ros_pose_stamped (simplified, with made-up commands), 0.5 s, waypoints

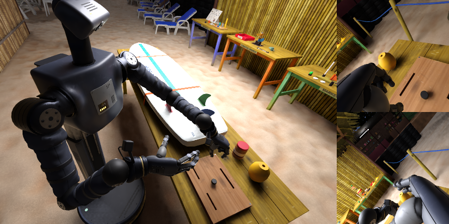R 489 -70 453, 15 98 -10, 99 -15 -1, 96, tips 15 -12 123, 21 106 124, 4 106 125, -13 107 122, -28 104 102. L 642 148 220, 6 -6 -100, -95 -30 -4, 23, tips 15 -20 125, 15 -73 125, 6 -44 75, -10 -40 66, -22 -39 59. Base. Camera 555 -428 895, -25 73 -64, 91 40 9
right_pose: {position: {x: 0.4886, y: -0.0696, z: 0.4529}, orientation: {x: -0.564, y: -0.481, z: -0.507, w: 0.440}}
right_gripper: {position: 0.0960}
right_thumb: {thumb_x: 0.0149, thumb_y: -0.0120, thumb_z: 0.1231}
right_index: {index_x: 0.0211, index_y: 0.1056, index_z: 0.1242}
right_middle: {middle_x: 0.0039, middle_y: 0.1063, middle_z: 0.1253}
right_ring: {ring_x: -0.0125, ring_y: 0.1067, ring_z: 0.1216}
right_little: {little_x: -0.0281, little_y: 0.1044, little_z: 0.1022}
left_pose: {position: {x: 0.6423, y: 0.1481, z: 0.2196}, orientation: {x: 0.805, y: -0.591, z: 0.042, w: 0.006}}
left_gripper: {position: 0.0229}
left_thumb: {thumb_x: 0.0149, thumb_y: -0.0204, thumb_z: 0.1246}
left_index: {index_x: 0.0149, index_y: -0.0730, index_z: 0.1249}
left_middle: {middle_x: 0.0065, middle_y: -0.0436, middle_z: 0.0746}
left_ring: {ring_x: -0.0098, ring_y: -0.0399, ring_z: 0.0663}
left_little: {little_x: -0.0216, little_y: -0.0395, little_z: 0.0592}
base: {forward: 0.0000, left: 0.0000, turn_left: 0.000}

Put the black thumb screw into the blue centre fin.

right_pose: {position: {x: 0.4882, y: -0.0693, z: 0.4531}, orientation: {x: -0.563, y: -0.482, z: -0.507, w: 0.440}}
left_pose: {position: {x: 0.6761, y: 0.1135, z: 0.1216}, orientation: {x: 0.789, y: -0.615, z: 0.003, w: 0.001}}
left_gripper: {position: 0.0231}
left_thumb: {thumb_x: 0.0144, thumb_y: -0.0207, thumb_z: 0.1239}
left_index: {index_x: 0.0147, index_y: -0.0731, index_z: 0.1249}
left_middle: {middle_x: 0.0064, middle_y: -0.0436, middle_z: 0.0747}
left_ring: {ring_x: -0.0098, ring_y: -0.0400, ring_z: 0.0664}
left_little: {little_x: -0.0214, little_y: -0.0395, little_z: 0.0591}
